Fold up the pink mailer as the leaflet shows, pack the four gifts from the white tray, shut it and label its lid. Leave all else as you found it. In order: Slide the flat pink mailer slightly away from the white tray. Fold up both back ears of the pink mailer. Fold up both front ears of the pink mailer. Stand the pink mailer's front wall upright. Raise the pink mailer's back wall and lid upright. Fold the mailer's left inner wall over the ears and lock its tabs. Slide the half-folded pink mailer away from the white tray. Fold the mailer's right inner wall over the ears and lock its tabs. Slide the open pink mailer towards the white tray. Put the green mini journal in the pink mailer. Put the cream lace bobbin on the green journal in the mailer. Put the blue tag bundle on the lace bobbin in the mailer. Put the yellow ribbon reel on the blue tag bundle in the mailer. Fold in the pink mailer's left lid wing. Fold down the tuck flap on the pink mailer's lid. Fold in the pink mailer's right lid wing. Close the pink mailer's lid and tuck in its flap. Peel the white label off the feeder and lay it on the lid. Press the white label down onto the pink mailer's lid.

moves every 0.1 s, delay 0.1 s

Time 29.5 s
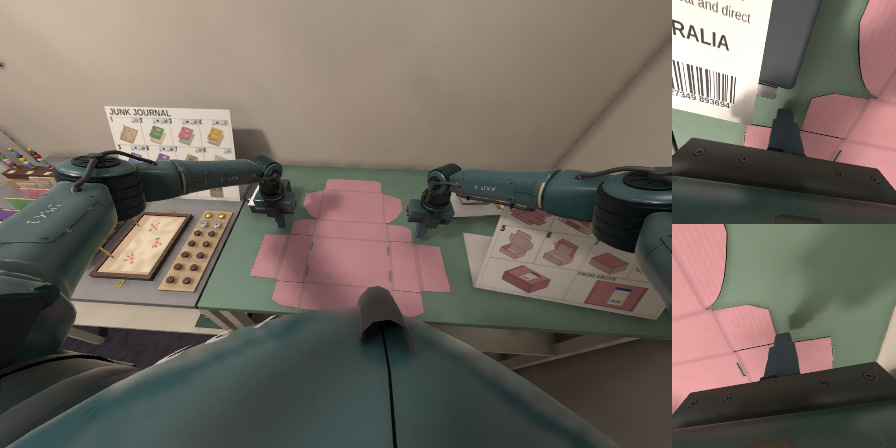C550 R566637361500600500599500490000e591545300 L455638374501600500600499491000e413553320 E509550

R512516509 L500509500500500501500
R503513503
R500508502
hold
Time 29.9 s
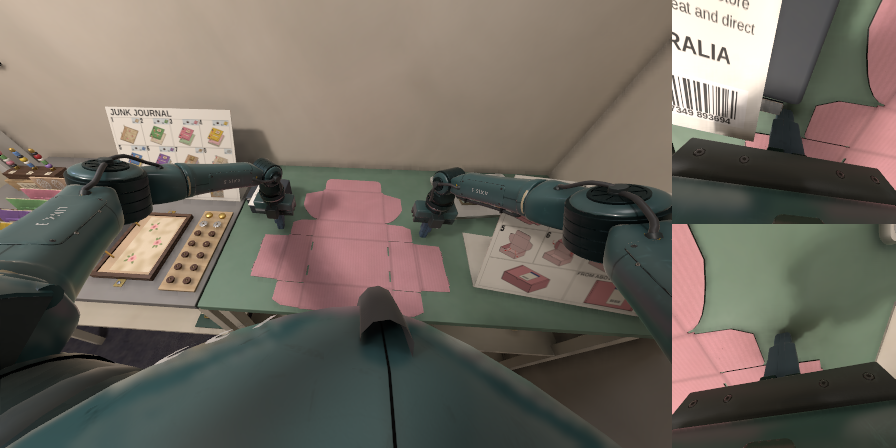C549 R571642364500600499600500490000e587552301 L455641375500600500600500491000e414555320 E509550

hold
R494504501 L507504499
R487504501 L513504498
R481504500 L520504497
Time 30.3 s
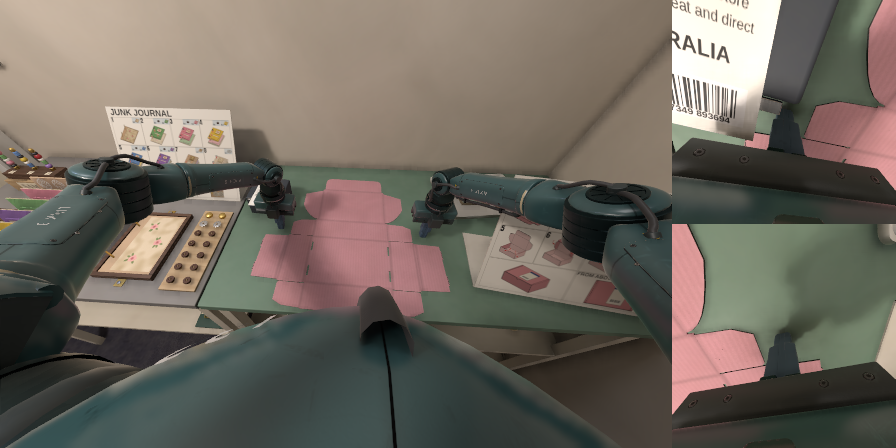C549 R570642364501600500599499490000e586552301 L456640375499600500600501492000e415555321 E509550

R480504499 L521504496
R480504498 L521504496
R480504498 L519503496499501498500
R485504498 L514500496499501496500
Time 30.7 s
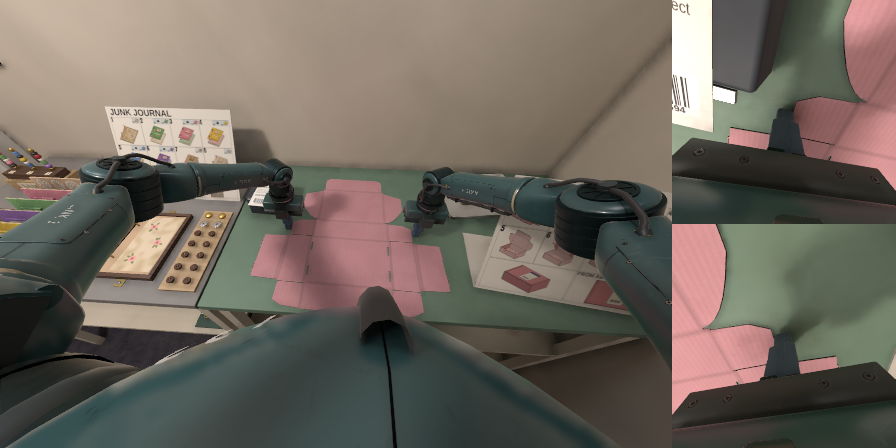C549 R564642364502600500599498490000e584551302 L462640374499600500600501492000e418555322 E509550

L512497497499501492500
L512493497499501488500
L513490498498501485500
L513489498498501486500
